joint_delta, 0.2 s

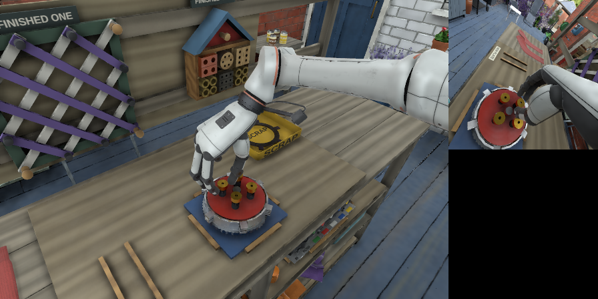R joints 6 16 90 12 89 -120, 601 82 129, -2 0 -100, 21 98 0, 30, tips 22 40 176, 34 92 178, 9 92 177, -14 57 93, -30 55 85. Torso joints 403. Base. Camera 238 390 614, 59 -51 -63, -63 -77 3

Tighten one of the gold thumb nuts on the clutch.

R501499502502497500500t500500500m500501500r500500500l500500499 B500500500
